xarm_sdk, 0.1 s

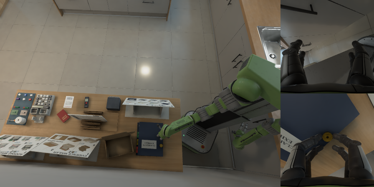R 365 -400 821, 0 0 -100, -95 30 0, 26, tips 18 -20 146, 18 22 147, -18 21 146, -18 -20 147. L -102 225 698, -81 13 -57, 57 -2 -82, 126, tips 19 74 147, 18 -74 146, -18 -74 147, -18 74 147. Base. Camera 596 -492 2199, -31 -19 -93, -52 85 0
right.set_servo_cartesian([365.4, -400.3, 820.8, 180.0, -0.1, -107.4])
right.set_gripper_position(176)
right.move_thumb(18.3, -20.3, 146.4)
right.move_index(18.4, 21.8, 146.9)
right.move_middle(-18.4, 21.4, 146.2)
right.move_ring(-18.4, -19.6, 146.9)
left.set_servo_cartesian([-101.9, 224.6, 698.2, -125.0, -3.2, 83.2])
left.set_gripper_position(850)
left.move_thumb(18.5, 74.4, 146.9)
left.move_index(18.4, -74.3, 146.2)
left.move_middle(-18.4, -74.0, 147.0)
left.move_ring(-18.4, 73.9, 146.8)
base.move(0.0, 0.0, 0.0)

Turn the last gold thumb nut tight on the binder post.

right.set_servo_cartesian([363.6, -399.8, 820.1, 180.0, -0.1, -101.7])
right.set_gripper_position(142)
right.move_thumb(18.3, -15.9, 147.4)
right.move_index(18.4, 21.1, 146.8)
right.move_middle(-18.4, 17.5, 147.2)
right.move_ring(-18.4, -16.7, 146.9)
left.set_servo_cartesian([-102.1, 224.6, 698.2, -125.0, -3.1, 83.2])
left.move_thumb(18.5, 74.2, 146.9)
left.move_middle(-18.4, -73.9, 147.0)
left.move_ring(-18.4, 73.8, 146.9)
